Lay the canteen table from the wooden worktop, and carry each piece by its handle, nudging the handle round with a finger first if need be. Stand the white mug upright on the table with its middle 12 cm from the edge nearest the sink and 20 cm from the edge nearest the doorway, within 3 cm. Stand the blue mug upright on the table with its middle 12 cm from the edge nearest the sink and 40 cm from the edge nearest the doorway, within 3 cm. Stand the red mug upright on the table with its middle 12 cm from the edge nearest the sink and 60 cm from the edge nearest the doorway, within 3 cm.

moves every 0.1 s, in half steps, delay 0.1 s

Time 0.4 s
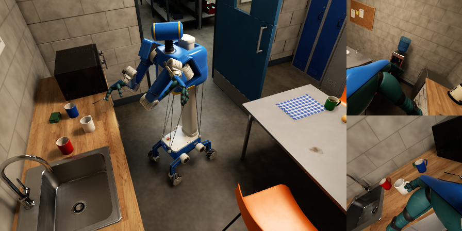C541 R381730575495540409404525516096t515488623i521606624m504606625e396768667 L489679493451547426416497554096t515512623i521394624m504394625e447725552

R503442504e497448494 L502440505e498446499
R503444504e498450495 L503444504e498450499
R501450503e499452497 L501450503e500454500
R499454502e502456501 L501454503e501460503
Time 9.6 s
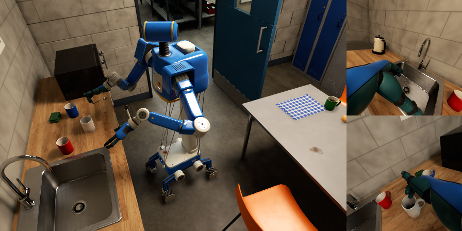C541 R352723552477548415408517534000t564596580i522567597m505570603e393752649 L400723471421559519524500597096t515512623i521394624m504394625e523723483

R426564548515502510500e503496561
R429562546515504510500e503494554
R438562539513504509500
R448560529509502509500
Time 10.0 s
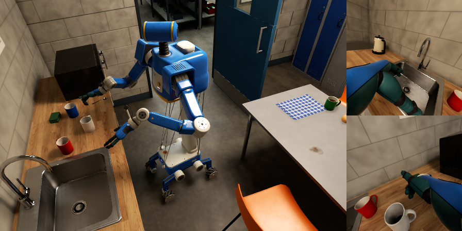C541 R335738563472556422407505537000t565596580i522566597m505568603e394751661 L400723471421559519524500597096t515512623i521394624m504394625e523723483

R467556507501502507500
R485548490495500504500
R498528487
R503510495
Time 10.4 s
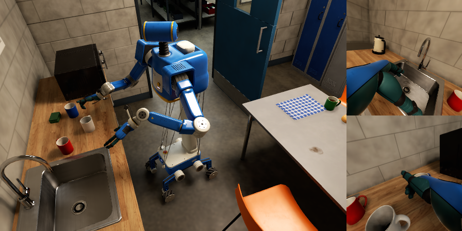C541 R328749565469557424408500538000t565596580i522566597m505568603e397753664 L400723471422559519524500597096t515512623i521394624m504394625e523723483

R502498501499502502500
hold
hold
hold
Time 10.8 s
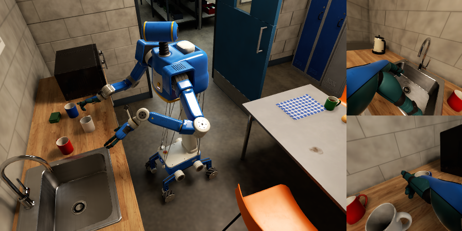C541 R328751564468556424408500539000t565596580i522566597m505568603e398753663 L400723471422559519524500597096t515512623i521394624m504394625e523723483

hold
hold
R503494504
R503492504
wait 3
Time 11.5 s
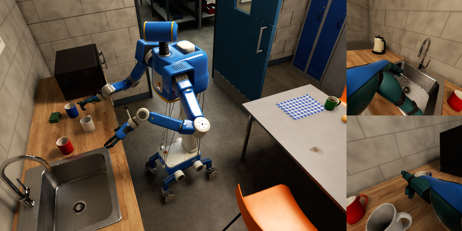C541 R328751564468556424408500539000t565596580i522566597m505568603e398753663 L400723471421559519524500597096t515512623i521394624m504394625e523723483

R501518494495500502500e506504501
R501538482489498503500
R503556474485498506500
R504558472485498507500
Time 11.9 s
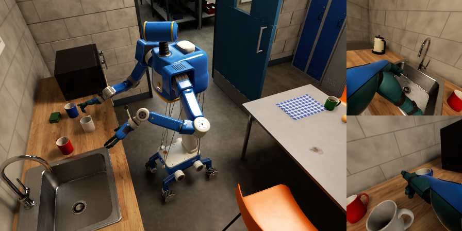C541 R328754562468553422408500538000t565596580i522566597m505568603e399754663 L400723471422559519524500597096t515512623i521394624m504394625e523723483

R507558474485500507500
R510546478487500507500
R521530486491500504500
R531514494e522510498
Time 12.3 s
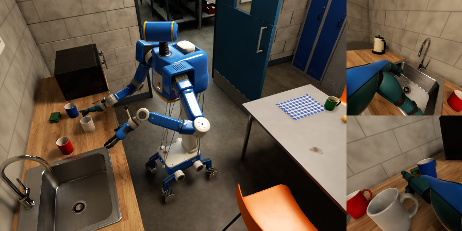C541 R329765557466544417407500538000t565596580i522566597m505568603e407760659 L400723471422559519524500597096t515512623i521394624m504394625e523723483

R535504499
R533498502
R524498502
hold
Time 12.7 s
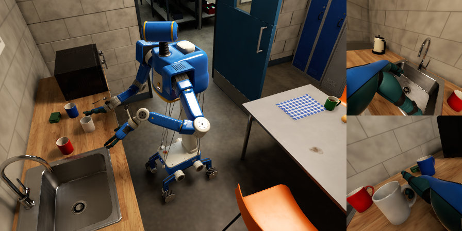C541 R335767555466542416407500537000t565596580i522566597m505568603e411762659 L400723471421559519524500597096t515512623i521394624m504394625e523723483

hold
hold
R498498504498500499500i500492490m500491489
R496498503
R496498500i500493490m500491489
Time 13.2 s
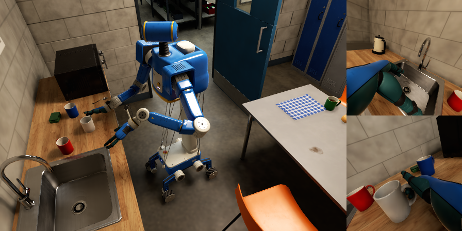C541 R336767555466542416407500537000t565596580i522564595m505566600e412762660 L400723471422559519524500597096t515512623i521394624m504394625e523723483

R496500500i500494490m500503504
R496500500i500494490
R496500500i500494489
R496498500i500494489
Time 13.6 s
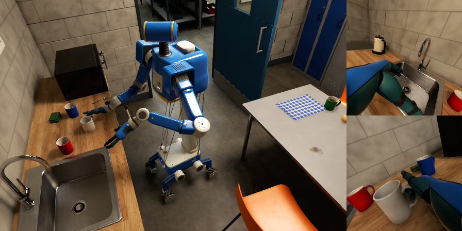C541 R335767555466542416407500537000t565596580i522554580m505562596e412762659 L400723471421559519524500597096t515512623i521394624m504394625e523723483

R496498500i500498497m500499499
R496498498m500498498
R496500498t499500500i500500499m500497497
R496500500i500500498m500496496
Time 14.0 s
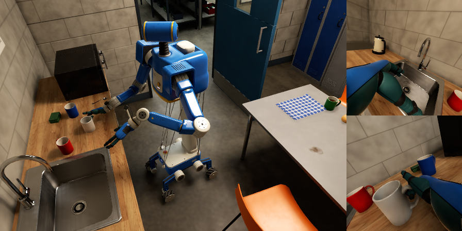C541 R334768554466542416407500537000t565596580i522550573m505563597e411762658 L400723471421559519524500597096t515512623i521394624m504394625e523723483

R496500500
R496500500t497501499i500500498m500498497
R496500500t496502499m500498498
R496498500t496502499
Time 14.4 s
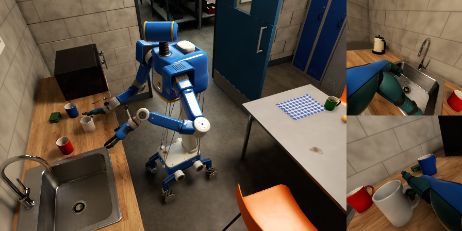C541 R333768554466542416407500538000t563596580i522550571m505560593e411762657 L400723471421559519524500597096t515512623i521394624m504394625e523723483

R496498500t495502499i500500498m500499498
R496500500t495502499m500499498
R496500500m500499498
R496500500t497501499i500500498m500499498
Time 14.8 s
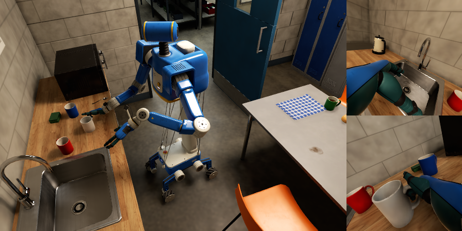C541 R332768553466542416407500537000t557599578i522549568m505558590e410761657 L400723471421559519524500597096t515512623i521394624m504394625e523723483

R496500498m500499498
R496500498m500499498
R496498500i500500499m500499498
R494500499i500500499m500499498
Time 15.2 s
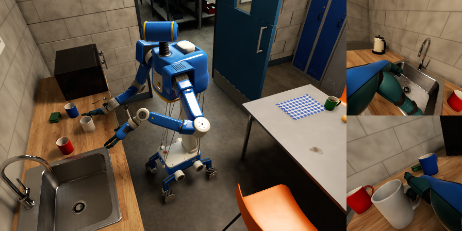C541 R331769552466542416407500538000t554600578i522549567m505557588e410761656 L400723471421559519524500597096t515512623i521394624m504394625e523723483

Ri500500498m500499498
Rm500499498
R499498502m500499498
Ri501500498m500499498
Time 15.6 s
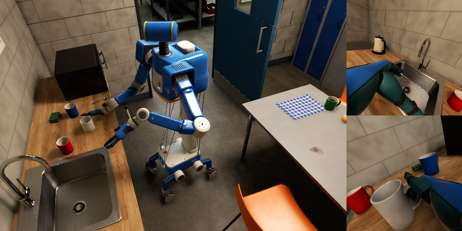C541 R330769552466542416407500538000t554600577i522549565m505556586e409761655 L400723471421559519524500597096t515512623i521394624m504394625e523723483

Rm500499498
Rm500499498
Ri500500498m500499497
hold
Rm500499497
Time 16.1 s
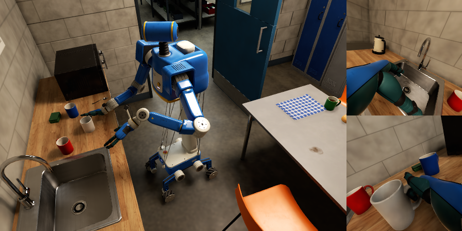C541 R330769552466542416407500538000t554600577i523548564m505554583e409761655 L400723471422559519524500597096t515512623i521394624m504394625e523723483

Ri500500498m500499497
Rm500499497
Rm500499497
Ri500501498m500499497
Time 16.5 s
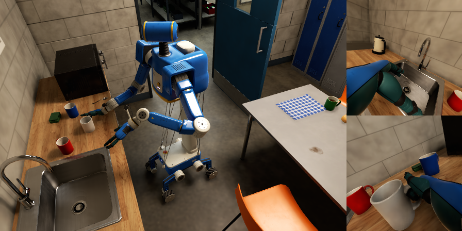C541 R330769552466542416407500537000t554600577i523548562m505553579e409761655 L400723471422559519524500597096t515512623i521394624m504394625e523723483

Rm500499497
Ri500501498m500499497
Ri500501498m500499497
Ri500501498m500500497
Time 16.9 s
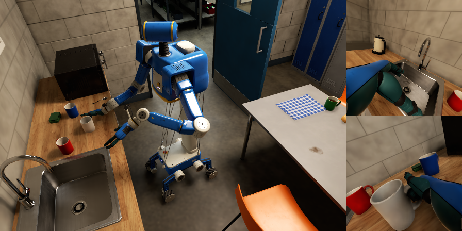C541 R330769552466542416407500538000t554600577i523548561m505552575e409761655 L400723471422559519524500597096t515512623i521394624m504394625e523723483

Ri500501498m500500497
Ri500501498m500500497
Ri500501498m500500497
Ri501501498m500500497
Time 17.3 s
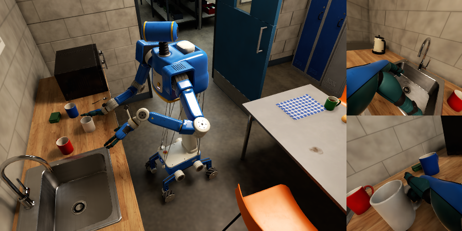C541 R330769552466542416407500538000t554600577i523547560m505551572e409761655 L400723471422559519524500597096t515512623i521394624m504394625e523723483

R504494502497500501500i501501498m500500497
R502488501489500503500m500500497
R502482501480500507500i500501498
R501476503476500510500i500501500m500500499e522510498
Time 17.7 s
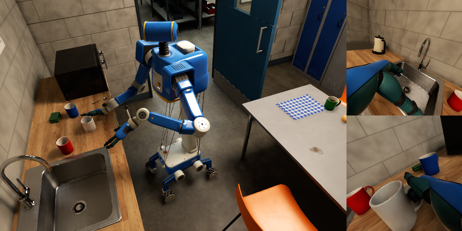C541 R330769552466541415407500538000t554600577i523547559m505551569e410762655 L400723471422559519524500597096t515512623i521394624m504394625e523723483

R502474501476500510500i500501499m500500498
R502474501476500510500i500501500m500500499
R501468503475500509500
R502452505475500509500m500500499
